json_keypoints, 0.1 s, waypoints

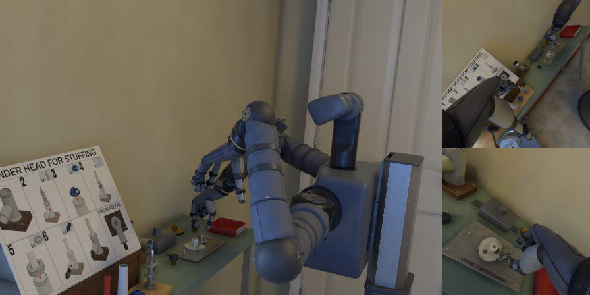R 494 -53 74, 0 0 -100, 100 0 0, 14, tips 15 26 124, 15 67 126, 6 44 74, -10 40 66, -21 39 60. L 250 350 317, 0 0 -100, -94 34 0, 96, tips 15 12 123, 21 -106 124, 4 -106 125, -13 -107 122, -28 -104 102. Base. Camera -261 1520 669, 40 -90 -19, -91 -42 7
{"right": {"points": [493.6, -52.7, 194.3, 476.4, -53.2, 74.3, 510.6, -53.2, 74.3], "thumb": [14.7, 26.3, 124.3], "index": [15.0, 67.3, 125.5], "middle": [6.3, 43.7, 74.2], "ring": [-9.9, 40.3, 66.2], "little": [-21.4, 39.0, 59.5]}, "left": {"points": [250.4, 350.0, 436.9, 195.9, 369.4, 316.8, 305.0, 330.0, 316.9], "thumb": [15.1, 12.0, 123.1], "index": [21.1, -105.7, 124.2], "middle": [4.0, -106.2, 125.3], "ring": [-12.5, -106.9, 121.5], "little": [-28.1, -104.4, 102.2]}, "base": [0.0, 0.0, 0.000]}

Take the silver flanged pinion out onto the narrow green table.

{"right": {"points": [493.9, -54.0, 194.4, 476.4, -53.2, 74.4, 510.9, -53.0, 74.3], "thumb": [14.7, 25.9, 124.6], "index": [14.9, 67.6, 125.6], "middle": [6.5, 43.8, 74.8], "ring": [-9.9, 40.3, 66.3], "little": [-21.1, 39.0, 59.6]}, "left": {"points": [250.4, 349.8, 436.9, 195.8, 369.3, 316.9, 305.0, 330.0, 316.9]}, "base": [0.0, 0.1, 0.000]}
